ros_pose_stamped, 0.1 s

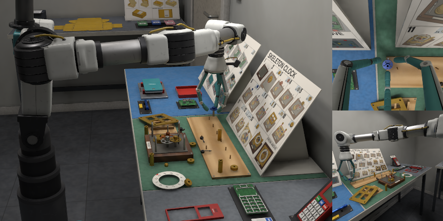R 651 92 43, 0 -1 -100, -55 -84 1, 38, tips 0 -25 200, 22 12 199, -22 13 199. Camera 178 -1413 683, 17 91 -38, 98 -19 -1
pose: {position: {x: 0.6510, y: 0.0917, z: 0.0426}, orientation: {x: 0.958, y: -0.287, z: -0.001, w: 0.005}}
gripper: {position: 0.0376}
thumb: {thumb_x: 0.0000, thumb_y: -0.0255, thumb_z: 0.1996}
index: {index_x: 0.0218, index_y: 0.0124, index_z: 0.1992}
middle: {middle_x: -0.0217, middle_y: 0.0126, middle_z: 0.1992}

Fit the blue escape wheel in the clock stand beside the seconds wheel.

pose: {position: {x: 0.6510, y: 0.0915, z: 0.0418}, orientation: {x: 0.958, y: -0.287, z: 0.001, w: 0.002}}
gripper: {position: 0.0378}
index: {index_x: 0.0222, index_y: 0.0122, index_z: 0.1992}
middle: {middle_x: -0.0218, middle_y: 0.0126, middle_z: 0.1991}
